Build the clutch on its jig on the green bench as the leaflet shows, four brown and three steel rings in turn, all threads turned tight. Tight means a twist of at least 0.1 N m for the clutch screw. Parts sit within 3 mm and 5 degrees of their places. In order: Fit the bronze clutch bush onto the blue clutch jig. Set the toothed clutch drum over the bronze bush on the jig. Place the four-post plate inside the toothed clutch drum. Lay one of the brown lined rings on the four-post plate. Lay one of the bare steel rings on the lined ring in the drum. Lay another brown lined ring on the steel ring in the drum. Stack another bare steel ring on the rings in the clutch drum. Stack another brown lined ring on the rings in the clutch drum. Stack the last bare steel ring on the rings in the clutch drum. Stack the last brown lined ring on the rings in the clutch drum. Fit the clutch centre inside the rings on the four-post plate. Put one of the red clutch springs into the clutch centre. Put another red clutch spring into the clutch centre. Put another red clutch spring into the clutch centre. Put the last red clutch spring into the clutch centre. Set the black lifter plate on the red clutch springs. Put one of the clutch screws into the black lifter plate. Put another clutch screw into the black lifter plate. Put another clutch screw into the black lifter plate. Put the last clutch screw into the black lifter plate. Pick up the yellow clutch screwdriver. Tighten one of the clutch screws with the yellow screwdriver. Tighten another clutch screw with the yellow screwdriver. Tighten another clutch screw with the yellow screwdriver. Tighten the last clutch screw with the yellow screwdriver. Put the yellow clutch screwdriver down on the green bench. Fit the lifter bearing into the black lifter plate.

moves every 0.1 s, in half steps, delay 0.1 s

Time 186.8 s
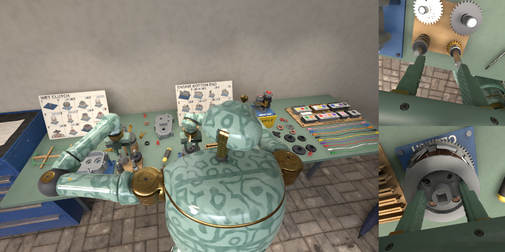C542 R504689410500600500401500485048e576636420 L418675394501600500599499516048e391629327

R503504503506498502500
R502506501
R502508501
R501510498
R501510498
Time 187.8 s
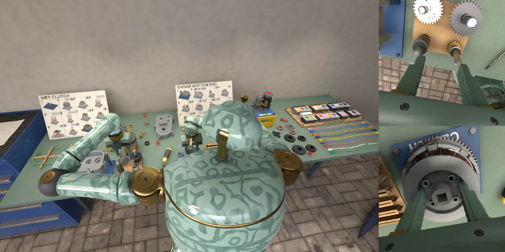C542 R504694410499600503401500483048e577639420 L418675394501600500599499516048e391629327

R500510500
R501510498
R501510498
R500512500
R500510500
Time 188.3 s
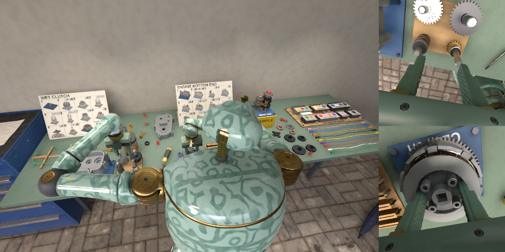C542 R504697410499600503401500483048e577641420 L418675394501600500599499516048e391629327

R500510500
R500514500
R500510500
R500508500
R500506500
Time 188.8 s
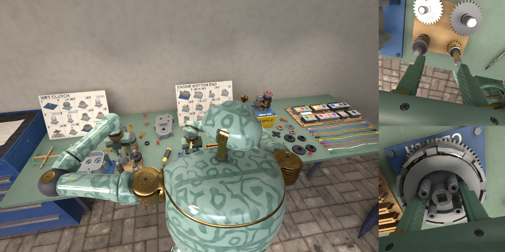C542 R504700410499600502401500483048e577643420 L418675394501600500599499516048e391629327

hold
hold
hold
hold
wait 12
R500500500500500500494 L520498517506500502486
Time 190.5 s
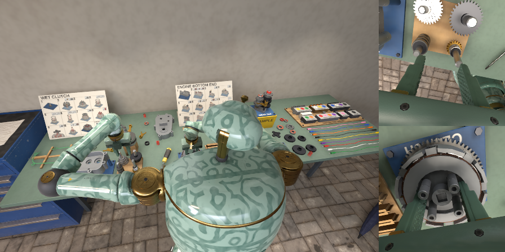C542 R504701410499600502401499483048e577643420 L418675394501600500599499516048e391629327

R500496500 L544498535510500503500
R502476501 L573500556516500503500
R507454501502494501500 L592498574523500504500
R539444504500476500500 L596498591526500503500
R574446508498456499500 L587496605527500505500
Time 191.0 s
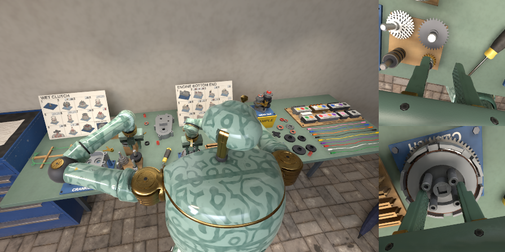C542 R505695411499600503402499480042e578640420 L434675407498599513599500516034e392628339

R600456511498440499500 L570496619529500503500
R612466513498432499500 L554498629529500503500
R616472511498430499500e622470485 L537508630529500503500
R617472513498428499500e621472474 L526522624526500503500
R619474511498428499500 L516560589519500503500
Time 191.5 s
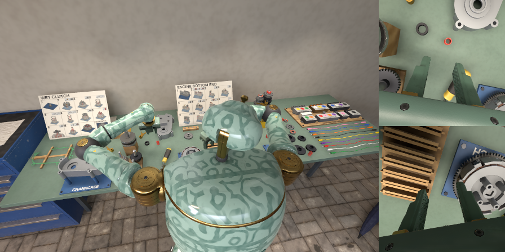C542 R532685414497600502427499432042e603630420 L449676438494593535599500516034e401630364

R619474511498428499500 L507592548512500502500e516546521
R617474510500430497500 L500590516
R616472511500430497500 L497564503
R616472511498430499500 L498532499
R610476512498434499500 L498512499
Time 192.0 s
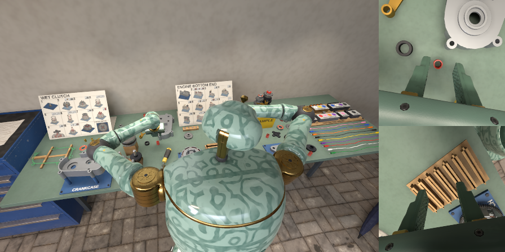C542 R561678418497600501482500402042e633622407 L450694447494591541599500516034e406639370

R589480509498446499500
R561486505500462497500
R531494503500480497500
R510498501
hold
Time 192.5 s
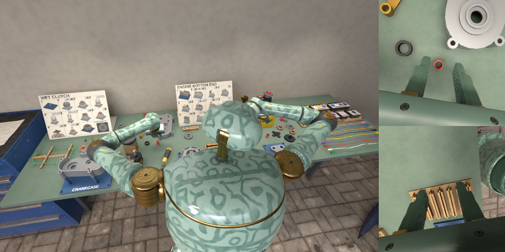C542 R578675420497600499517500401042e648621393 L450695448494591542599500516034e406640370

hold
R518506510499514502492 L500518497
R538512524499528504500 L501538496
R559520539499544510500 L501552496
R574524549503556513500 L501552496
R583528554503562513500 L498546496
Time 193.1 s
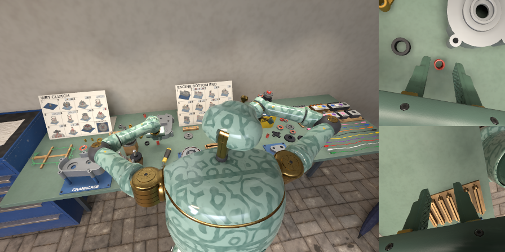C542 R585677425494600499499499400034e652623389 L450702447494591542599500516034e406643370

R584528555504564511500 L500534497
R584528558507564511500 L500518500
R586528559509564511500 L500506500500500500466
R586528559509564511500
R586526559511564509500
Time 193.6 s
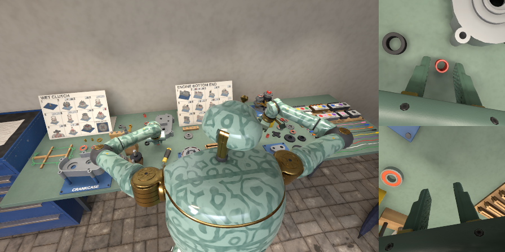C542 R606685440485598509446500416034e659629377 L450709447494591542599500516032e407647370

R588526561512564507500
R588526561512564507500 L500496497
R586526559512564505500 L500474497
R583524557513560503500 L500446500
R566518545512548502500 L503414500500504500500
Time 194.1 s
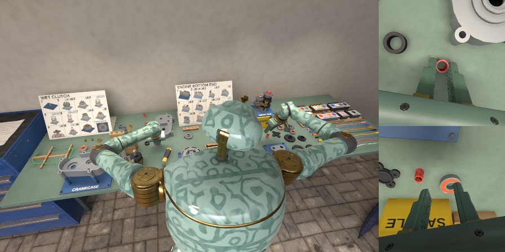C542 R628692456488596526409499459034e661632373 L450707447494591542599500516017e406646369

R545512530510534501500 L508398496500510500500
R523504516506518500500 L522406490500522500500
L537432484500538500500
L552458481499554502500
L563476478499566502500
